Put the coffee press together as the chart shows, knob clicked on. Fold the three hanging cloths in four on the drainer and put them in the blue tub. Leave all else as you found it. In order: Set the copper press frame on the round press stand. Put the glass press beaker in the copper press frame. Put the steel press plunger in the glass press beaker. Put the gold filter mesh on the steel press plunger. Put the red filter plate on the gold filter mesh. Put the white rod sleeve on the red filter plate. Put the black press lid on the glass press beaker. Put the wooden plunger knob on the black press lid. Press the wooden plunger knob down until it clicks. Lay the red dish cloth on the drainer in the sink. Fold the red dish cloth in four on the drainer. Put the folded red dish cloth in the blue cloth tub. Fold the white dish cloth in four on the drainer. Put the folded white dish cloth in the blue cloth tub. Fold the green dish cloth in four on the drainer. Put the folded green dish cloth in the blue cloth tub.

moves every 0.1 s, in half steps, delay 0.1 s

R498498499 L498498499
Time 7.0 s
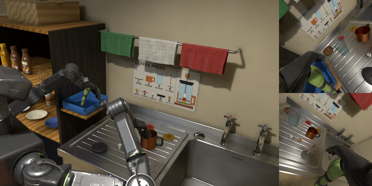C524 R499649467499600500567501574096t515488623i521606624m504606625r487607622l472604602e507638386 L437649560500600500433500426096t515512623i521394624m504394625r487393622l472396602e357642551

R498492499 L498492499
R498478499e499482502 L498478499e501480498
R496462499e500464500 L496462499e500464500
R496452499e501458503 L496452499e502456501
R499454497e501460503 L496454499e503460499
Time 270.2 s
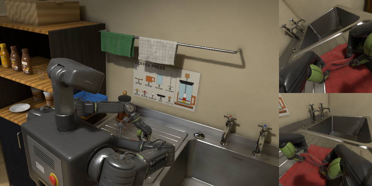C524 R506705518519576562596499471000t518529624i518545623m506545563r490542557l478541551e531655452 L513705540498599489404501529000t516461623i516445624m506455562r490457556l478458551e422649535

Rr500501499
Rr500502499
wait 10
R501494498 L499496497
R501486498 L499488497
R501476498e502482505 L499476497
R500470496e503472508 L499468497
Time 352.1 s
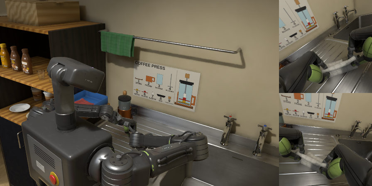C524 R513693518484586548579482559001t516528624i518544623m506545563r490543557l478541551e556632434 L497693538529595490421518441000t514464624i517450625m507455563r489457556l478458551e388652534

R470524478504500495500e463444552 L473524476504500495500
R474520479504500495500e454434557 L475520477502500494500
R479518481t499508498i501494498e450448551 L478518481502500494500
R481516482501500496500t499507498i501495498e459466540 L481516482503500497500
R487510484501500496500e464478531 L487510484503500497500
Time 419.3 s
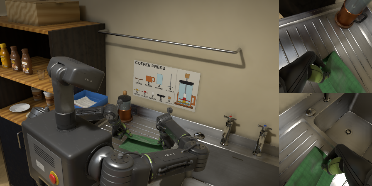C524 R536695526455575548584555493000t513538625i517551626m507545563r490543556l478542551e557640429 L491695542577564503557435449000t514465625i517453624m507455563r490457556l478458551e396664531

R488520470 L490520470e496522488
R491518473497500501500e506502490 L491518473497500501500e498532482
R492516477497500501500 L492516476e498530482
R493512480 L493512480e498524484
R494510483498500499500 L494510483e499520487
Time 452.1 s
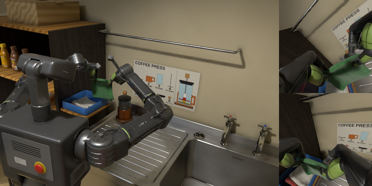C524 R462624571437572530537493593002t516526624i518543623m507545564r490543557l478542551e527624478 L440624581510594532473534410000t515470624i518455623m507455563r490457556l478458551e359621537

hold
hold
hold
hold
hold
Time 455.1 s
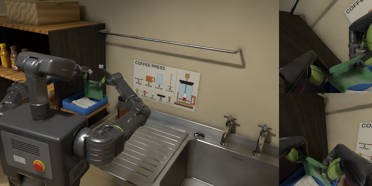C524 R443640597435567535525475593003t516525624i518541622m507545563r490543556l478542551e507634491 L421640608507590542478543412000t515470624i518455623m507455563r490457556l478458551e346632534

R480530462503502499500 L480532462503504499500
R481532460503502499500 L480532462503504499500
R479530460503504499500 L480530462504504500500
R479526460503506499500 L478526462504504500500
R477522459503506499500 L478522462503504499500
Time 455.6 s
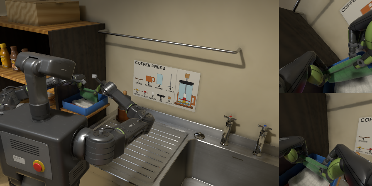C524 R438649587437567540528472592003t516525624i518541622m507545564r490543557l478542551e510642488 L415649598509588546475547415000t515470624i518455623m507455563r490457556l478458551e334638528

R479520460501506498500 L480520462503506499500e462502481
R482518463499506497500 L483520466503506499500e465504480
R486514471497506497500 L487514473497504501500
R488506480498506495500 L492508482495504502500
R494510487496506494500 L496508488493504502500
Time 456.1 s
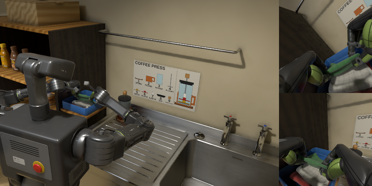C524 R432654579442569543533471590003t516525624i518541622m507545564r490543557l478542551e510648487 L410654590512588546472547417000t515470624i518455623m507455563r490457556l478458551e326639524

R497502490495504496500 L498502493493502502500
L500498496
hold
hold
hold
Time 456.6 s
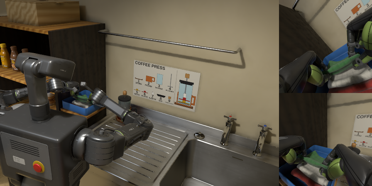C524 R432655577445571543535473590003t516525624i518541622m507545564r490543557l478542551e509647488 L409655589511590542470544415000t515470624i518455623m507455563r490457556l478458551e326639524

R500500494501502498500i500501500m500500501r500499501l500499501 L501498492t502484496i502511495m500500501r499500501l500500501
R498500489499502497500t499503500i498511503m500499504r500500502l501499504 L502500490499500502500t501493498i500497500m500501505r500502503
R496500488t499500500i497524504m500500506r500499504l501498506 L500502489497500501500t501502500i498482502m500501509r500502505l501501504
R497498490498500499500t500499501i497525504m500500506r500498507l501498506 L498500489497500501500t500507500i497476502m500499507r500502508l501502505
R495500490i498521501m500500506 L495498490497500501500i498479501m500500506
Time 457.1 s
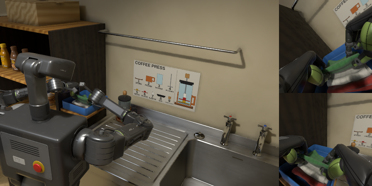C524 R431656576446573543535473590012t515526624i516561626m507544570r490541562l479539557e509647488 L409656587511591541470542415009t515471624i516439626m507456571r490460562l479459555e325639523

R496498488i499509499m500499504r500498503l500500502 L497496490497500501500t500505501i499491500m500500502r500500504
R498498489r500500502l500500501 L497496490497500501500m500500501r500500502l500500502
R499494491i500500499l500500501 L497494490i500501500m500500501
R498488493r500500501 L499488491l500500502
R498480493 L498482493
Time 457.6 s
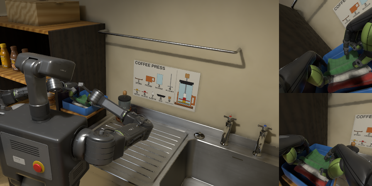C524 R430655574446573542535474590017t515525625i515569625m507544574r490540566l478539560e509647488 L408655585510591540470541414018t515476625i515430626m507456574r490460566l478460558e324638523

R501474492 L501474492l500501501
R505466491 L505468491
R513458490 L513460490
R518454488 L518454488
R525450486 L525448486
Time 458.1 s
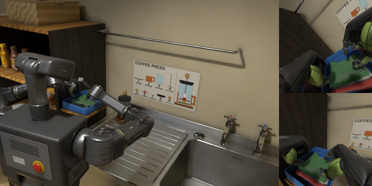C524 R431647572446573543535474590017t515525625i515569625m507544574r490540566l478539560e510643488 L409648584510591540470541414018t515476625i515431626m507456574r490460566l478461559e326636524

R529446486 L529444486e534472522
R532444484 L532442484
R530448484 L530448484
R520466488 L520466488
hold
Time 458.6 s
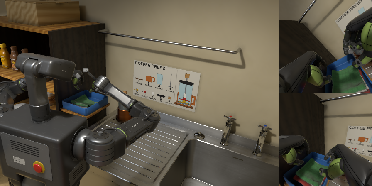C524 R439633569446573543535473590017t515525625i515569625m507544574r490540566l478539560e516634486 L417634580510591539470541414018t515476625i515431626m507456574r490460566l478461559e335629530

hold
hold
R509494488498500499500t500494499i500505500 L502492490500502500500t500505500i500495500
R521488478496500499500t500482499i500517500 L507486483497504501500t500517500i500483500
R529484470496500499500t500471500i500528500 L508482480496506500500t500528500i500472500
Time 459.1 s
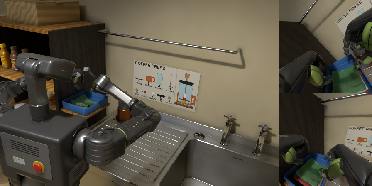C524 R440633568446573542535474590022t515521624i515573625m507544574r490540566l478539560e517634486 L417633580511592539469540414023t515479625i515427626m507456574r490460566l478461559e335629530

R531484465496500499500 L507480477496506500500i500477500
R534482462497500497500e524494482 L505476476495508502500t500513499
R538480459495500496500i500503500 L508474473493508502500
R542480454493500495500 L508474469491508501500e504480501
R547478450493500495500 L507474464491510501500
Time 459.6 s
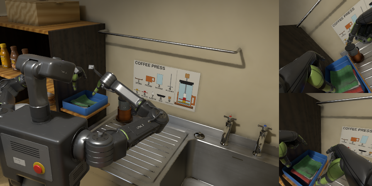C524 R451628557449577538534478591062t515494625i515599625m507544574r490540566l478539560e526631478 L419626572513594532462534414062t515506624i515400626m507456574r490460566l478461559e336624530

R550482449494500493500 L508478462493510502500
R548486448494502493500 L508480462494510500500
R548488448494502493500 L506484464494510500500
R550494449495502492500 L503486465494508500500
R550496449495500490500 L503488465496508499500
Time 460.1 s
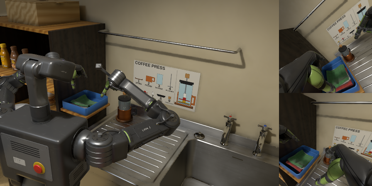C524 R465626543455582535535480592062t515494625i515599626m507544574r490540566l478539560e536627467 L421622563515596525454529416062t515506624i515401626m507456574r490460566l478461559e337621530

R548496448493500491500 L504490463496508499500
R547498450493502491500 L503492465494508498500
R547498452495502492500 L503492465494508500500
R543498457495502492500 L502492467496506500500
R539498460495502492500 L502492468496506499500
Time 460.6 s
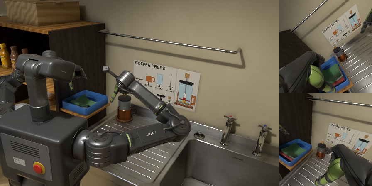C524 R477626531462587532534482592062t515494625i515599626m507544574r490540566l478539560e543626456 L422620554518596520449526418062t515506624i515401626m507456574r490460566l478461559e336620530

R533496464496500494500 L500494472496506499500
R528496468498500495500 L501494477498504499500
R523498475498502495500 L501494481498504499500
R519498479 L499496485
R510498487499500497500 L499498491
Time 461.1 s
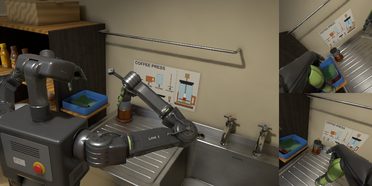C524 R486625522467589530535482592062t515494625i515599626m507544574r490540566l478539560e547625445 L423619548519597517445525420062t515506624i515401626m507456574r490460566l478461559e336620530

L500498496
L499498497
hold
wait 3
R498498499 L497498497
hold
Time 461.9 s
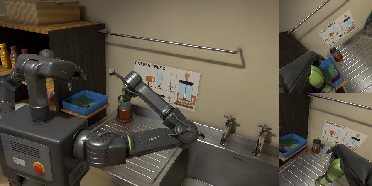C524 R486625521467590529534482592062t515494625i515599626m507544574r490540566l478539560e547625444 L423619547519597516445525420062t515506624i515401626m507456574r490460566l478461559e336619530

hold
hold
hold
hold
hold
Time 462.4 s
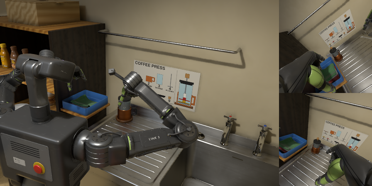C524 R486625522467590529534482592062t515494625i515599626m507544574r490540566l478539560e547625445 L422619547519597516445525420062t515506624i515401626m507456574r490460566l478461559e336619530

hold
hold
hold
hold
hold
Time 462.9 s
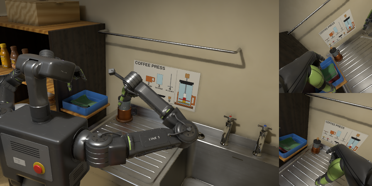C524 R486625522467590529534482592062t515494625i515599626m507544574r490540566l478539560e547625445 L422619547519597516445525420062t515506624i515401626m507456574r490460566l478461559e336619530

done
